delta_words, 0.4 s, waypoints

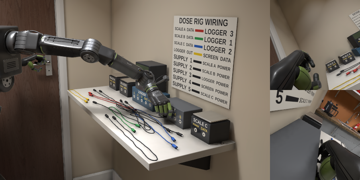R 152 480 1328, 23 97 -12, 38 -20 -90, 10, tips 14 29 106, 18 63 108, 7 44 65, -10 42 57, -22 41 52. L -554 335 1830, 79 59 17, -53 80 -28, 9, tips 18 -30 106, 17 -65 108, 6 -43 74, -10 -40 66, -22 -39 60. Base. Camera 504, 0 25 97, 100 -1 0

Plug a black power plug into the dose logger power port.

R left 61 up 31 near 19 ccw 4 tipleft 1 open 1t502500501i500502499m499499508r500499505l501498505 L left 1 up 1 near 1 tipaway 0 close 1t500500500i500500499m500500500r500500500l500500500 B500500499
